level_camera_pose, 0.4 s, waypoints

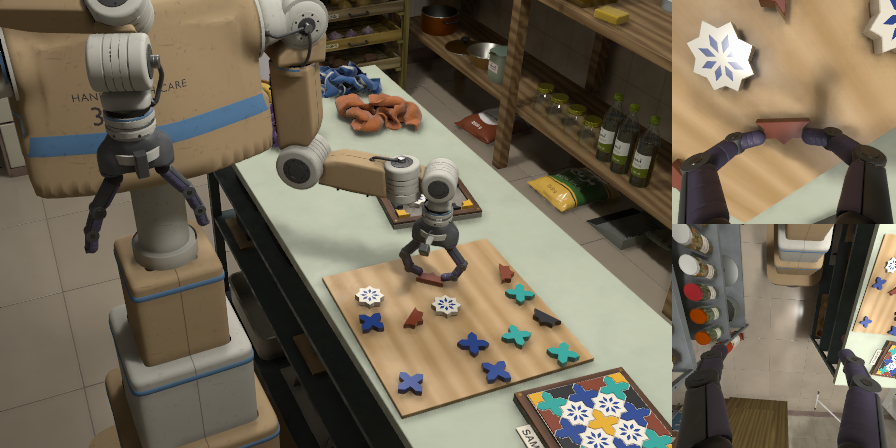R -247 604 843, 0 100 0, 91 0 41, 126, tips 0 -74 146, 0 74 147. L 196 1025 1259, 0 100 0, -94 0 35, 37, tips 0 27 130, 0 -27 131. Base. Camera 1843, 0 58 82, 100 0 0
R438651461500600500591500541126t500500500i500500500 L549756565500600500406500535037t500500500i500500500 B500500500

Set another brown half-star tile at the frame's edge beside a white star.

L549755565500600500406500535020t500496499i500505498
